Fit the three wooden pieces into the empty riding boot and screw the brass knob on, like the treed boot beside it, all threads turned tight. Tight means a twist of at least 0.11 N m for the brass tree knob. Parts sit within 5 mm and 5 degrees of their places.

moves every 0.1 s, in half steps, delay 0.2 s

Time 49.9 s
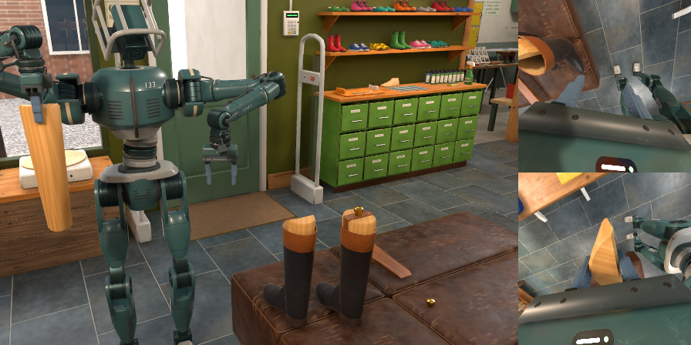C521 R351578548499600503469497595043e288547578 L471641591500600500400500505071e515569649

L502502500
hold
L502500500
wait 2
B499501502
L500500500 B493503508
B484506517
B475509527
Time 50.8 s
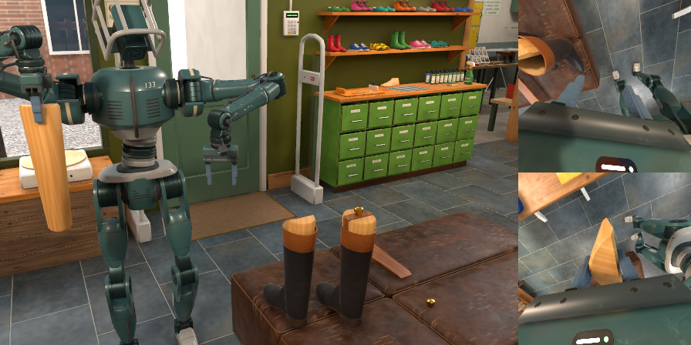C521 R351578548499600503469497595043e288547578 L472642591500600500400500504071e516569649

B466513537
B458516546
B451518553
B446519559
B441521564
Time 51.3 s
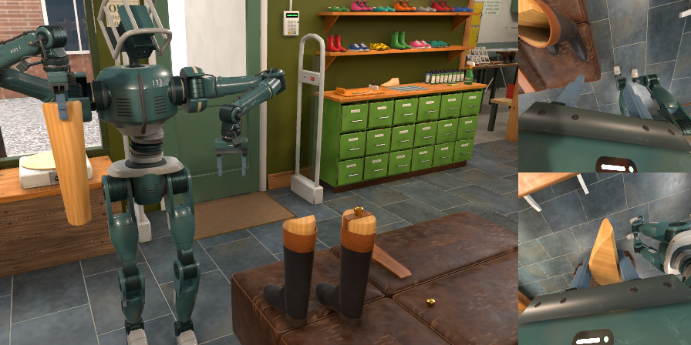C521 R365578561499600503458497591043e299547584 L480642617500600500400500493071e517569680

B438522567
B436522569
B436521570
B437521569
B440521565
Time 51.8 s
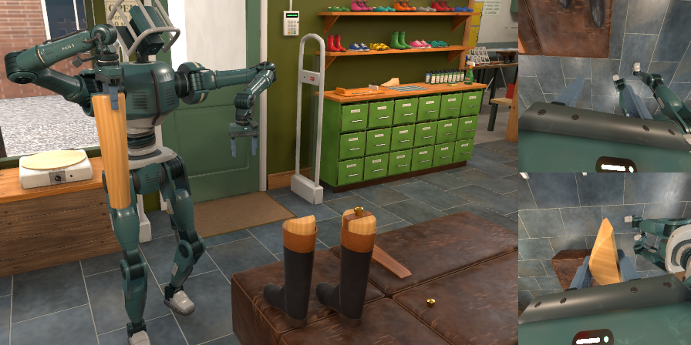C521 R389578595498600502437497578043e319547600 L487642677500600500405500469071e507569747

B445520561
B450518555
B456516549
B463513540
B472510531
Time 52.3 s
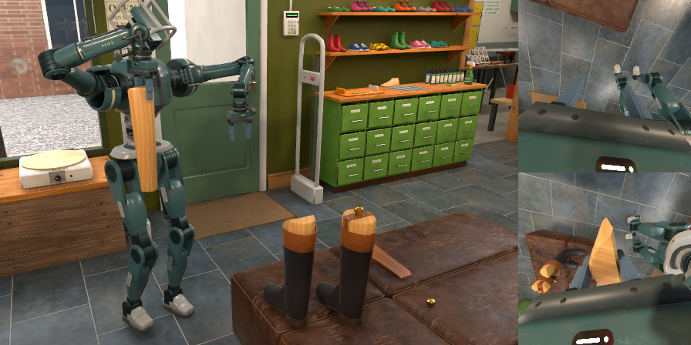C521 R404578632498600502421497561043e335547620 L480642735500600500415500447071e482569808

B481508522
B490505512
B499502504
B507504503
B515509506
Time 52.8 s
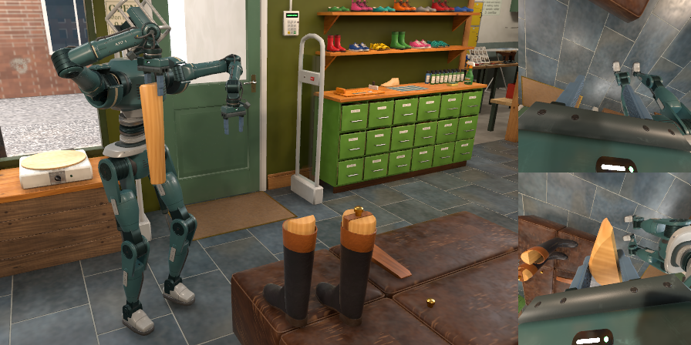C521 R408578649497600501414497552043e340547630 L472641760500600500421500438071e467569833

B522515511
B528520515
B534524518
B540527520
B545531523
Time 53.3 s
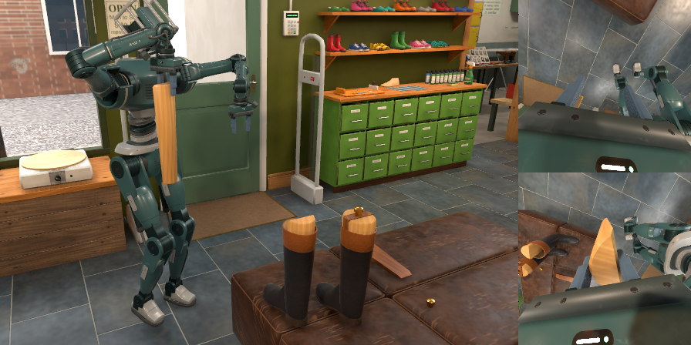C521 R422578651497600501413497549043e355547630 L482641764500600500423500436071e475569836

B548534525
B551536526
B554537527
B555538528
B555538528
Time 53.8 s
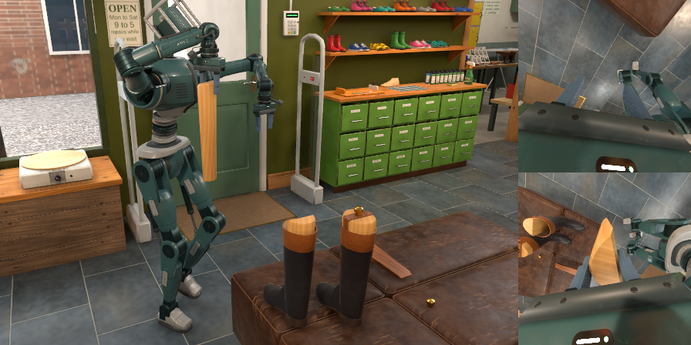C521 R461578659497600501409497541043e396547633 L511642777500600500429500429071e498569849

B554538528
B553536527
B550534526
B546532524
B541529521
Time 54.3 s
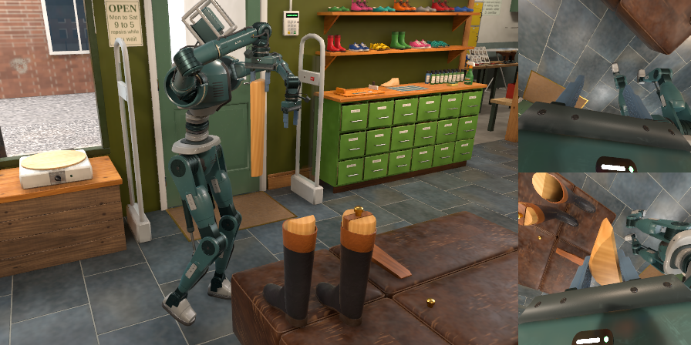C521 R507578674497600501405497531043e445547641 L545642796500600500437500422071e524569866

B536525518
B531520515
B524516512
B517511509
B510506505
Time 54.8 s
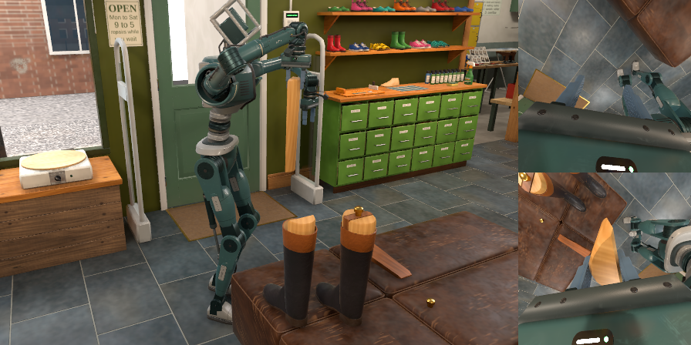C521 R540578688497600500403497524043e480547650 L568642812500600500443500418071e541569880

hold
hold
hold
hold
hold
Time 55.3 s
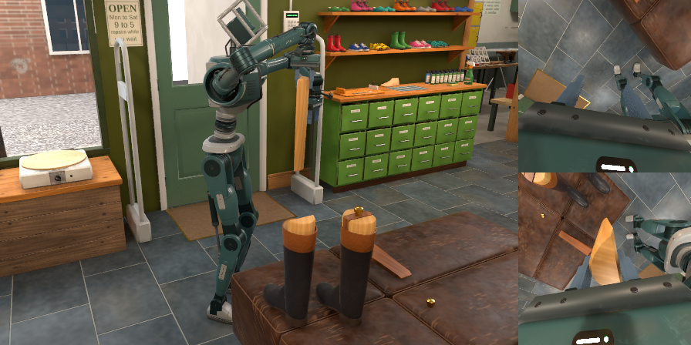C521 R546578691497600501403497522043e488547652 L572642816500600500445500417071e545569884

hold
hold
R498496496500506500500
R499496490500516500500
R497496480500530500500
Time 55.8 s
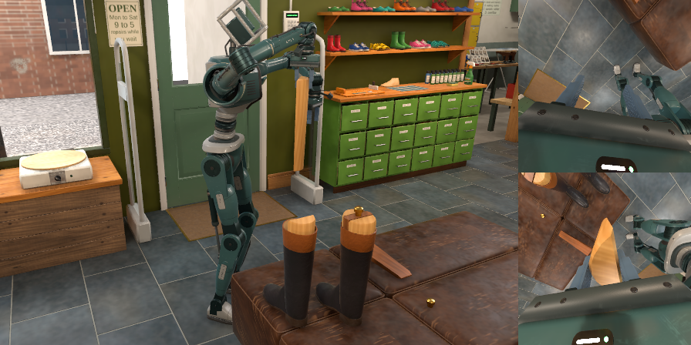C521 R546578691497600501403497522043e488547652 L572642816500600500445500417071e545569883

R496498472500540500500
R494498466500550500500
R492498461500558500500
R492496459502562500500e474504491
R494496458502562500500e474502493
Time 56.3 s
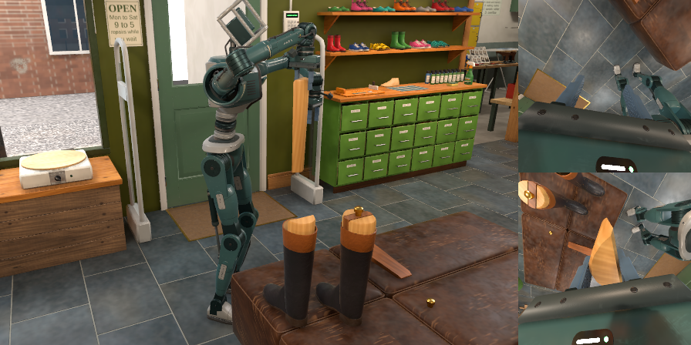C521 R545579685498600501414497551043e485549650 L572642816500600500445500417071e545569883

R494496458500560500500e478506493
R494498460500560500500e480508493
R494498460500560500500e480508493
R494498460502560500500e480508493
R492498457502562500500e480508493
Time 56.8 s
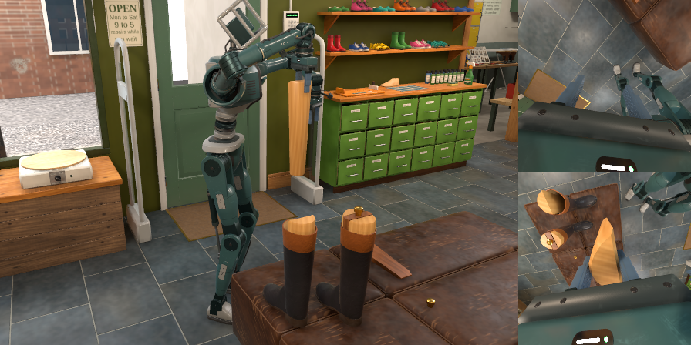C521 R544579673499600502456497590043e479551648 L572642816500600500445500417071e545569884

R494498458500562500500e482506495
R494498460500560500500e484506495
R494496460502560500500e484508495
R494496460502562500500e486504497
R492498457500562500500
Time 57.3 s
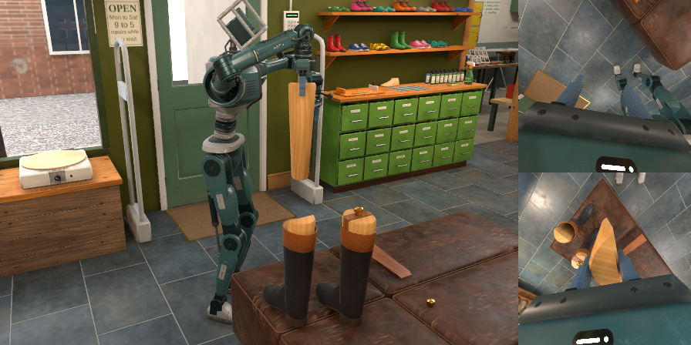C521 R542580661500600503513497599043e474553646 L572642816500600500445500417071e545569884

R494498458500560500500
R494498460500560498500
R494498460500562498500
R492496457500562500500
R492496457502560500500
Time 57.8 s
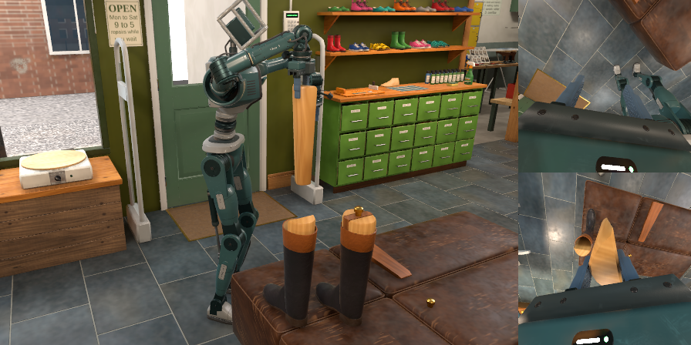C521 R541580649502600502566497575043e471555645 L572642816500600500445500417071e545569884

R494498460502560500500e492500500
R494498460500560498500e492498500
R494496460500560498500e494498500
R494498458500562500500e500502500
R494498458500562500500e498498502
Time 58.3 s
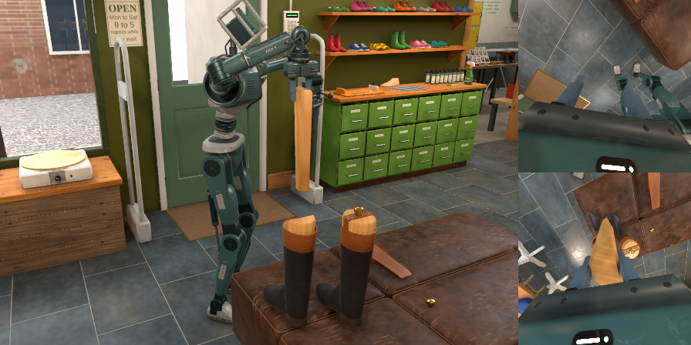C521 R539581638503600501596497526043e469556644 L572642816500600500445500417071e545569883

R494498460500560500500
R492496459500560500500
R492496459500560500500
R494496458500560498500
R494498458500562498500
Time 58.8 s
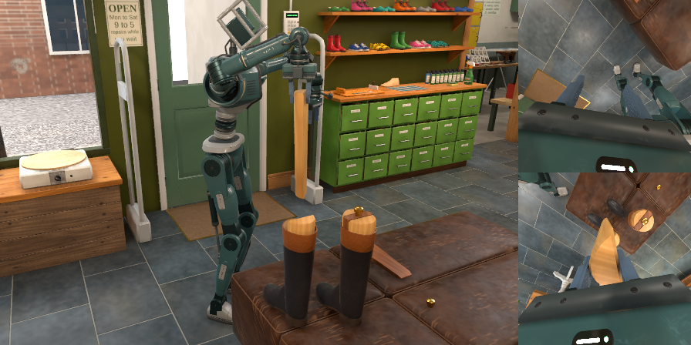C521 R537581626502600499595497469043e469556644 L572642816500600500445500417071e545569883

R492498459500560500500
R494496464500554500500e508490504
R496496472500546500500e508492504
R495496480498532500500e502494504
R497496488498520500500
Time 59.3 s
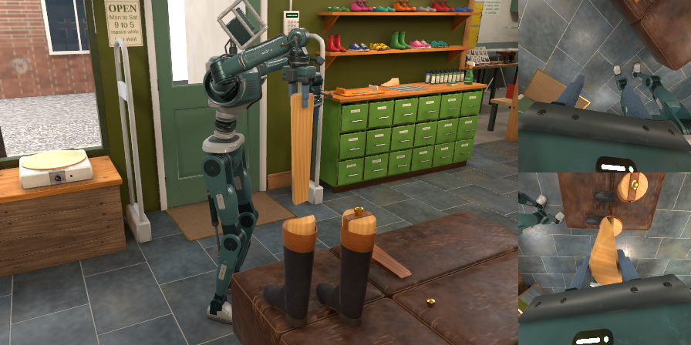C521 R536582614502600498563497423043e471555645 L572641816500600500445500417071e545569883

R500494494
R500496500500502500500
hold
hold
hold
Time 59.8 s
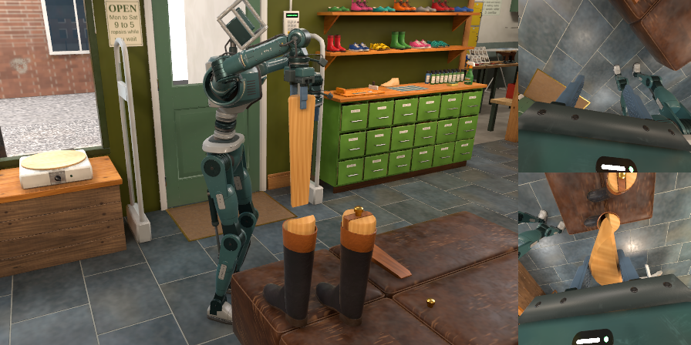C521 R535582611501600497549497413043e472554645 L572642816500600500445500417071e545569883

hold
R500494502
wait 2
R496498502
R494506502
R492522502500502498500
R492538502
R494560502
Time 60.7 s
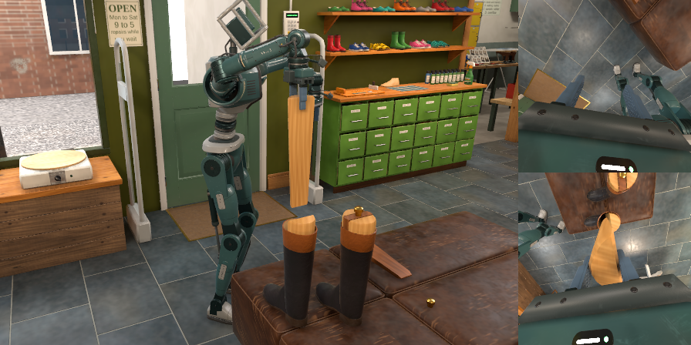C521 R534583611501600497549497413043e471555645 L572642816500600500445500417071e545569883

R498576502
R498586502
R498590500
R500592500
R500594502
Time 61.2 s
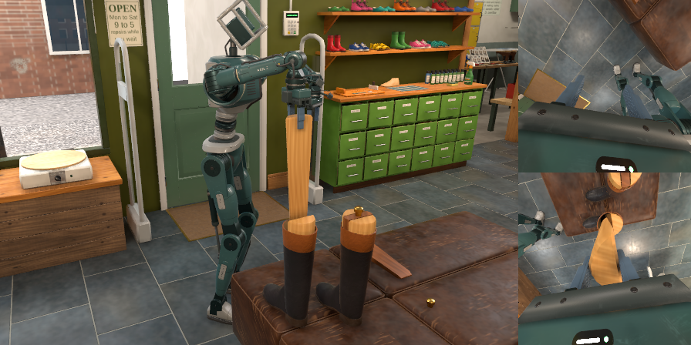C521 R533602611502600497548496412043e465565642 L572642816500600500445500417071e545569883

R500592502
R498592502
R500592502
R500594500
R500592500
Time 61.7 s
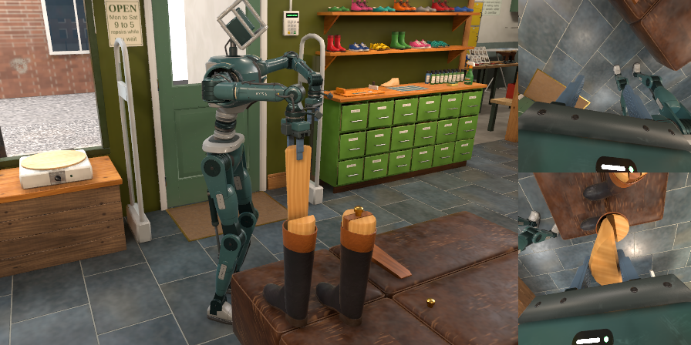C521 R533629611502600497548496413043e462572641 L572642816500600500445500417071e545569883

R500590502
R500580502
R500568500
R500546500
R500526502
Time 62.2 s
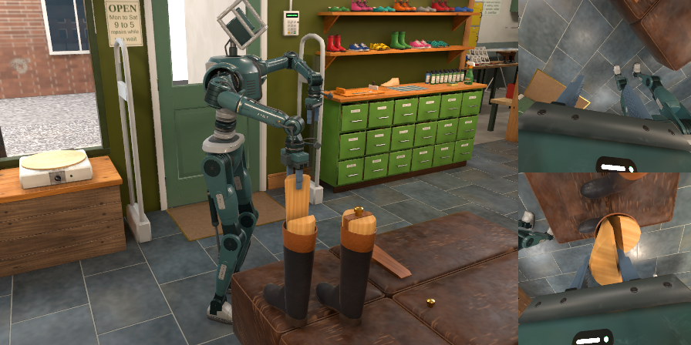C521 R533655611502600497548497413043e466576641 L572642816500600500445500417071e545569883

R500508502
hold
hold
hold
R500496500
R500496500498502500500
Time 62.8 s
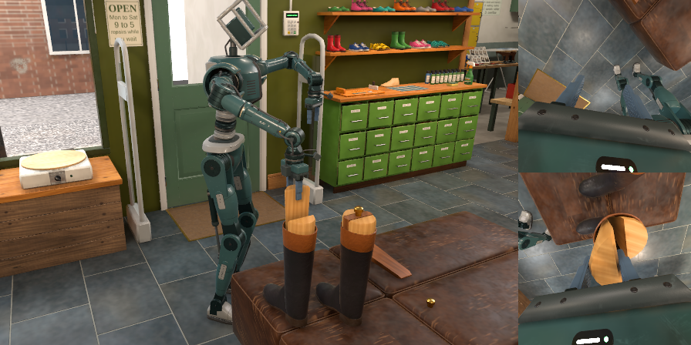C521 R533663611502600497548497412043e469578641 L572642816500600500445500417071e545569883

hold
R500494500500500500500
hold
hold
R500504502
R500512502
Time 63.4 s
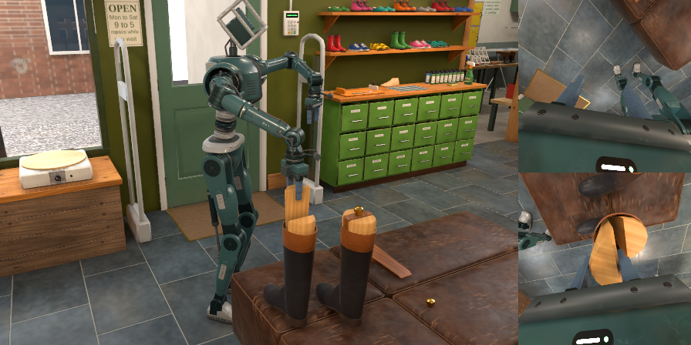C521 R533663611501600497548497412043e469578641 L572642816500600500445500417071e545569883

R500526500
R500538500
R498550502498500502500
R500554502
R500554502
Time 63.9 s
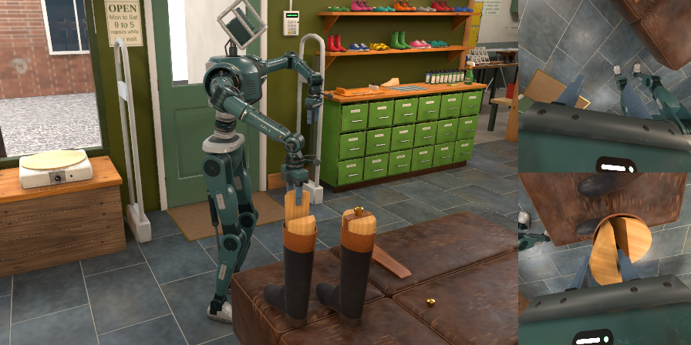C521 R533669611502600497548496412043e472580641 L572642816500600500445500417071e545569883

R500550502
R498540502
R498528500
R500514500
R500502500
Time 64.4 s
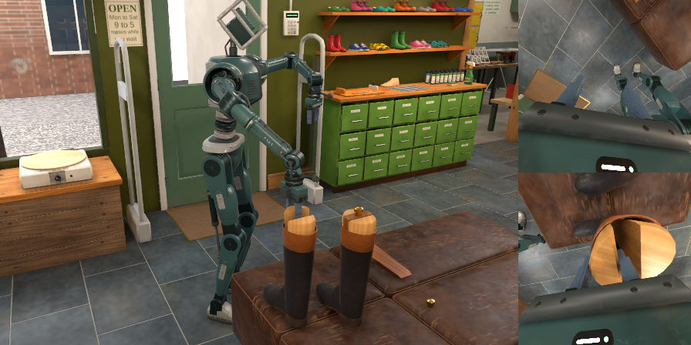C521 R533685612501600496548496412043e479585643 L572642816500600500445500417071e545569883

hold
hold
R500500500500498500514
hold
hold
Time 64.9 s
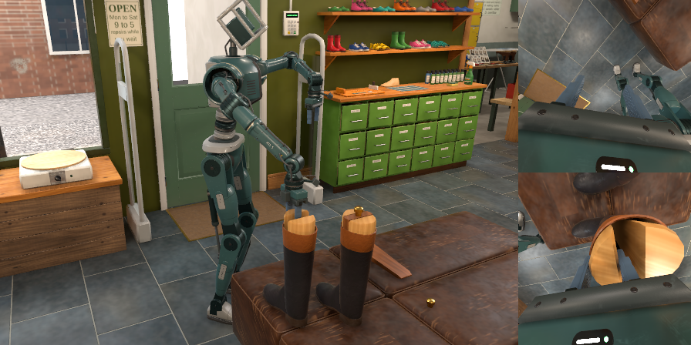C521 R533687612501600496548496412043e480587643 L572642816500600500445500417071e545569883

hold
R500494500
R500482502
R498464504500498500500e472488494
R498444506500494500500
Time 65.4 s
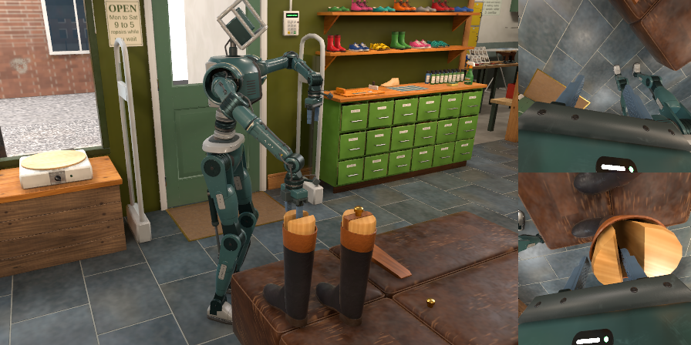C521 R533686612501600496549496413057e480587643 L572642816500600500445500417071e545569883

R499436512500480500500
R503438520500462500500
R504452528500442502503
R506468536500424502500
R504480542500414502500
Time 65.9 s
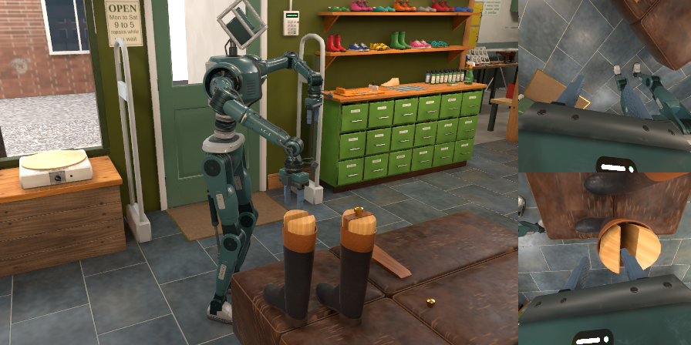C521 R533671615502600496566496425058e471582641 L572642816500600500445500417071e545569883

R505482546500410500500
R505484546500410500500
R505484544500408500500
R505484544500408502503e496492498
R505484546500408502500e502492498
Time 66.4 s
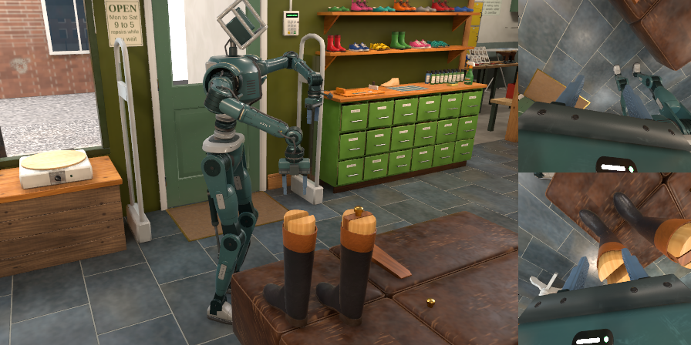C521 R535665627503600498600496498060e466581641 L572642816500600500445500417071e545569883

R505484546500408502500e500496500
R505484544500408502500e502498498
R505484544500408500500e504496500
R505484546500408500500e502496500
R503484544500408502503e506498500
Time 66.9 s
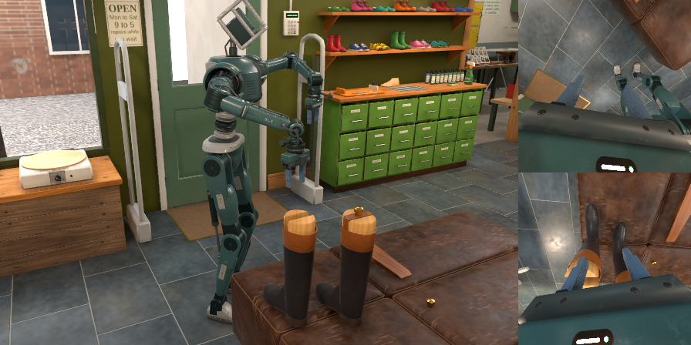C521 R536661640502600501566498575063e465579641 L572642816500600500445500417071e545569883

R505484544498408502500e510498501
R505484544498410500500e510496503
R505484544500410500500e512492503
R505484544500408500500
R505484544500408500500
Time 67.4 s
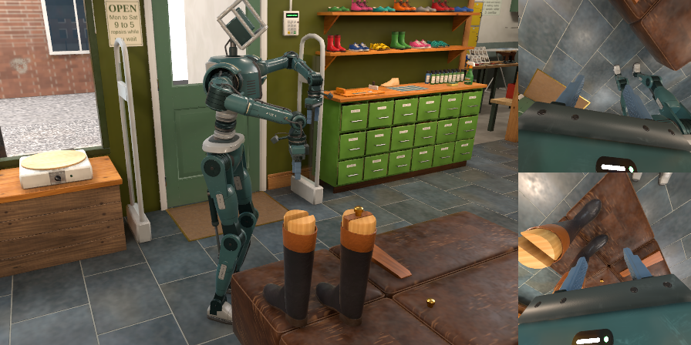C521 R538657652500600501485499599066e467578641 L572642816500600500445500417071e545569883

R503486544498408500503
R505484544498408500500
R505484544500408500500
R505484544500408500500e518486503
R505484544500408500500
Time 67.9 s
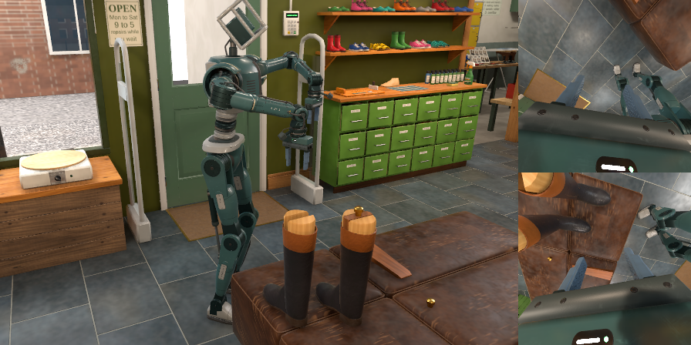C521 R539652664499600501415499552069e470577641 L572642816500600500445500417071e545569883

R505482544498410500500
R505484544498410500500
R505484544500408500500
R505486544500408500500
R505484544500408500500e526488505
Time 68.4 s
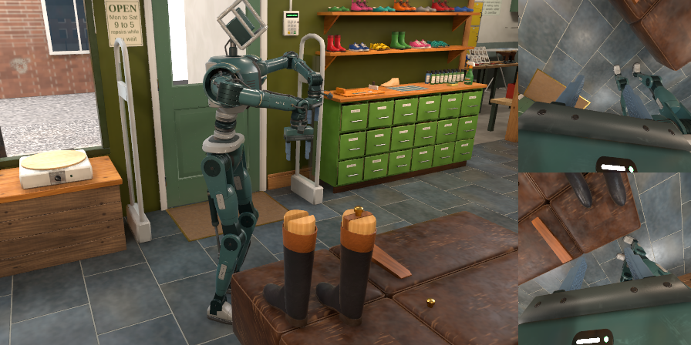C521 R541648676499600500405499468069e476575642 L572642816500600500445500417071e545569883

R505484544500408500500e528486508
R505484544500408500500e528490508
R506486542500414500500e526490507
R504486536502424500500
R504490528502440500500
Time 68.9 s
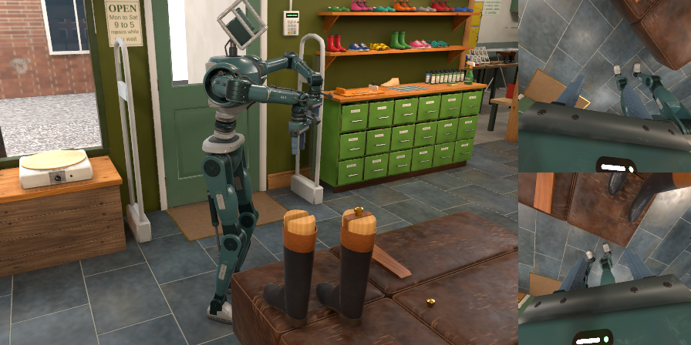C521 R542643688500600499463499407069e484573644 L572641816500600500445500417071e545569883

R503492520500460500500
R501496510500478500500
hold
R500500500
hold
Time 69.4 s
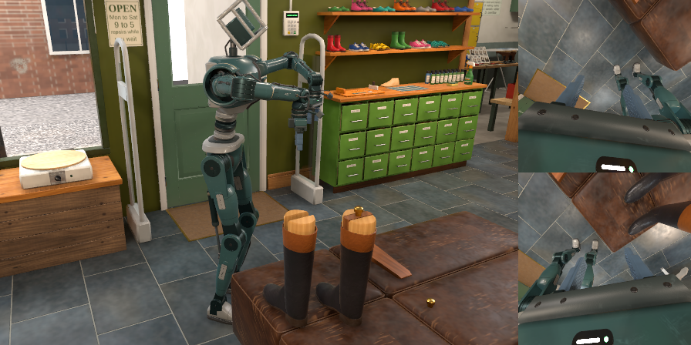C521 R543641694500600500504500400069e488571645 L572642816500600500445500417071e545569884

hold
hold
hold
R500502498
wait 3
B502502504
B508507514
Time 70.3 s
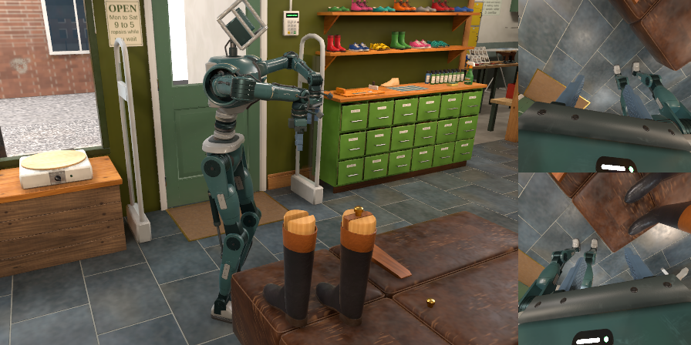C521 R543641694500600500503500400069e488571645 L572642816500600500445500417071e545569884

B518516529
B526524543
B532530553
B534532558
B534532559
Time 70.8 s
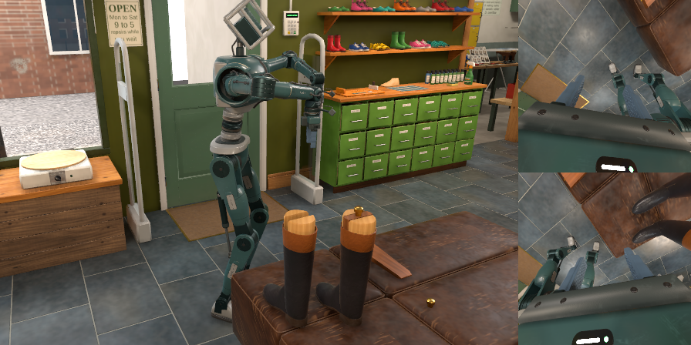C521 R561641708500600500513500401069e506571652 L578641832500600500453500412071e544569894

B532530555
B527526546
B520519534
B511510519
B505503506
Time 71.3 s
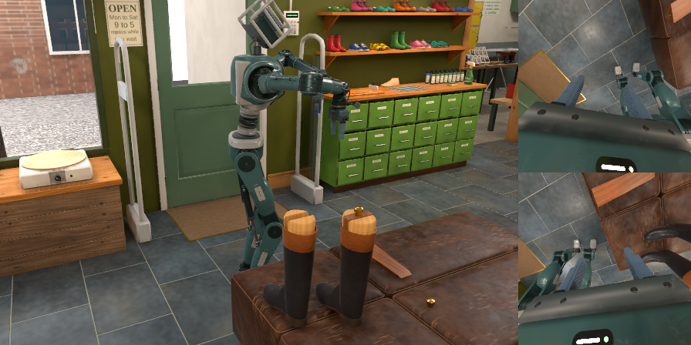C521 R593641742499600500533500406069e552571677 L584642867500600500472500404071e538569921

B509502500
B520506501
B533510503
B543514504
B551516504
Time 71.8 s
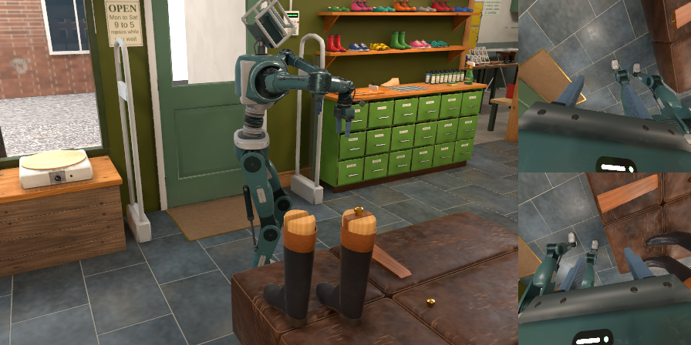C521 R600641747500600500535500406069e562571683 L589641872500600500474500403071e540569927

B556518504
B560519504
B561520505
B560519505
B557518505
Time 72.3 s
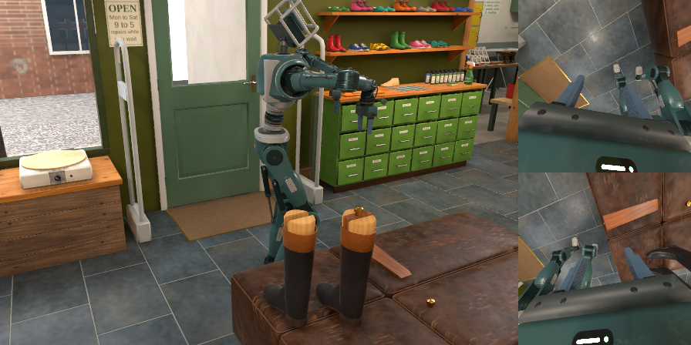C521 R630641762500600500537500407069e591571696 L617641886500600500476500403071e565569939

B551516504
B544514503
B534511502
B524508502
B513504501
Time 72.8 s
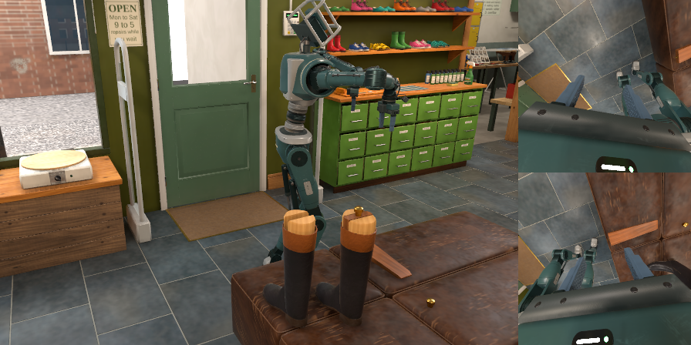C521 R658642776499600500538500408069e621571710 L643642900500600500477500403071e592569953

hold
hold
hold
hold
hold
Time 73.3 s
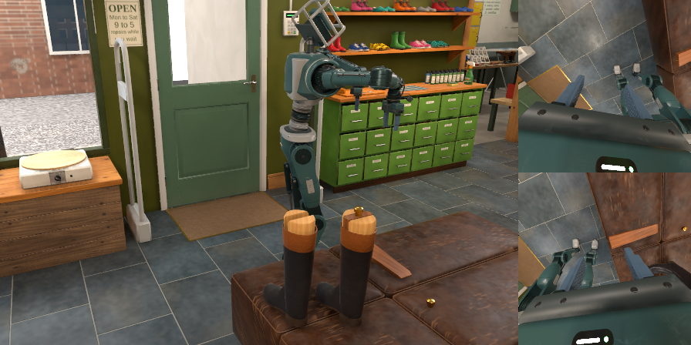C521 R663641778500600500538500408069e628571713 L647641902500600500477500403071e598569956

hold
hold
hold
R500504500 L500504500
R500510500e500510500 L500510500e500510500
R500516500e500518500 L500516500e500518500
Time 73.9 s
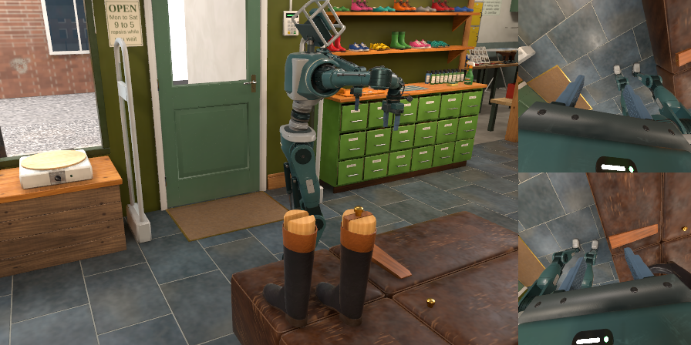C521 R663641778500600500538500408069e628571713 L647642902500600500477500403071e598569956

R500522500e500524500 L500522500e500524500
R500528500e500528500 L500528500e500528500
R500534500e500534500 L500534500e500534500
R500540500e500538500 L500540500e500538500
R500546500e500542500 L500546500e500542500
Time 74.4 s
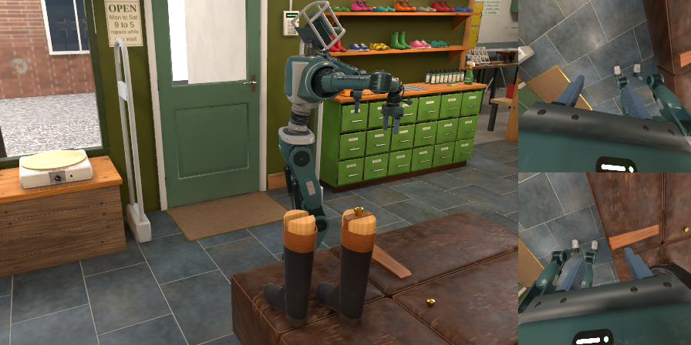C521 R663647778500600500538500408069e628576713 L647647902500600500477500403071e598574956

R500550500e502546500 L500550500e500546500
R500548500e502544500 L502546500e502542498
R500540500e500540500 L502540500e500540500
R500540500e500540500 L500540500e500542500
R500538500e500538500 L498538500e500540500
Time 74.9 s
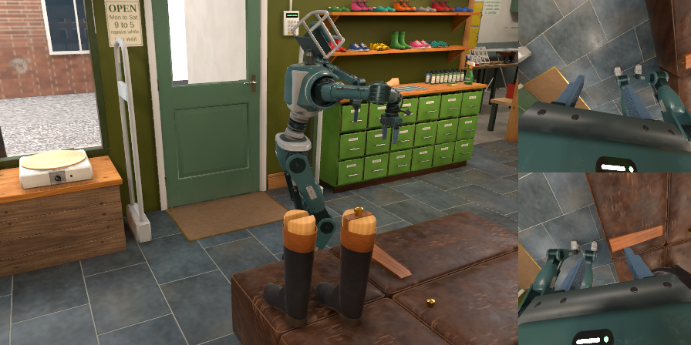C521 R663659778500600500538500408069e629588713 L647659902500600500477500403071e598586956

R500536500e500536500 L500536500e500536500
R500534500e500536500 L500534500e500534500
R500534500e500534500 L500534500e500534500
R500532500e500532500 L500532500e500532500
R500530500e500532500 L500532500e500532500
